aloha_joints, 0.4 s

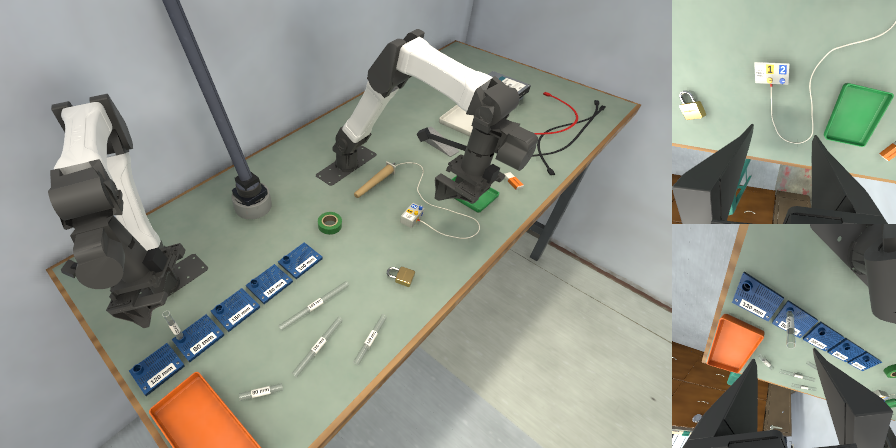R joints -24 -31 120 79 75 -67, 210 -359 148, 28 16 -94, -70 71 -9, 72. L joints 0 27 71 84 88 -2, 397 296 121, -4 -4 -100, 2 100 -4, 75. Camera 747 -396 797, -50 46 -73, 70 71 -3
[-0.007, 0.473, 1.247, 1.463, 1.527, -0.033, 1.00, -0.412, -0.543, 2.095, 1.387, 1.303, -1.177, 0.96]

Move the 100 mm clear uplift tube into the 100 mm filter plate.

[-0.007, 0.473, 1.247, 1.463, 1.527, -0.033, 1.00, -0.400, -0.533, 2.122, 1.373, 1.311, -1.156, 0.55]
